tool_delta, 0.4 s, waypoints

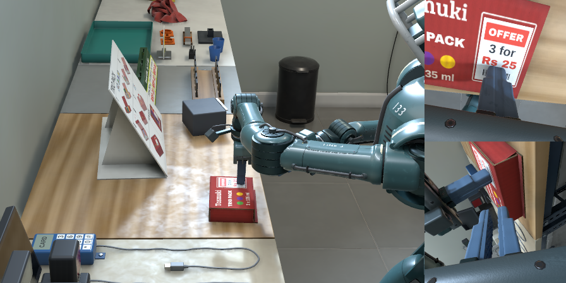R 199 856 1625, -84 31 -45, 36 93 -2, 9. L 99 878 1604, -1 100 2, 3 -2 100, 0. Base. Camera 932, 1 43 90, 100 -3 0

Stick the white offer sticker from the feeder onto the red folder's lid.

R500500500500500500501 L500500493500500500500 B500500500
